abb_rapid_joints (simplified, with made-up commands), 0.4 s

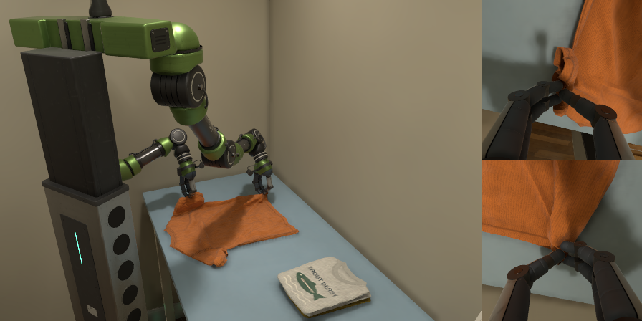R joints -13 33 52 -36 -103 -65, 622 -161 843, -1 0 -100, 26 97 0, 0, tips 0 -4 141, 12 7 144, -12 7 144. L joints -18 -5 110 41 -104 96, 382 51 880, 0 0 -100, -38 -92 0, 0, tips 0 5 141, 12 -7 144, -12 -7 144. Torso joints 688. Base. Camera -771 -1006 1693, 76 52 -39, 56 -83 -3
T_ROB_R: MoveAbsJ [-12.9,33.1,51.7,-35.7,-103.5,-64.9], v10, fine, tool0;
T_ROB_R: g_MoveTo 0.0;
T_ROB_R: Set_thumb [0.0,-4.1,140.5];
T_ROB_R: Set_index [11.5,7.0,144.1];
T_ROB_R: Set_middle [-11.5,6.8,144.2];
T_ROB_L: MoveAbsJ [-17.7,-5.3,110.3,41.4,-104.4,96.1], v10, fine, tool0;
T_ROB_L: g_MoveTo 0.0;
T_ROB_L: Set_thumb [0.0,4.6,140.7];
T_ROB_L: Set_index [11.5,-7.0,143.8];
T_ROB_L: Set_middle [-11.5,-6.6,144.3];
Set_torso [687.6];
Set_base [0.0,0.0,0.0];

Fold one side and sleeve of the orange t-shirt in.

T_ROB_R: MoveAbsJ [-11.9,30.7,58.0,-36.3,-106.8,-67.3], v80, fine, tool0;
T_ROB_R: Set_thumb [0.0,11.9,131.4];
T_ROB_R: Set_index [11.5,-8.3,136.8];
T_ROB_R: Set_middle [-11.5,-8.8,136.7];
T_ROB_L: MoveAbsJ [-23.4,-6.1,117.1,41.6,-104.6,105.3], v150, fine, tool0;
T_ROB_L: Set_thumb [0.0,-11.1,132.1];
T_ROB_L: Set_index [11.5,7.9,136.5];
T_ROB_L: Set_middle [-11.5,9.2,136.6];
Set_base [0.1,0.0,0.0];
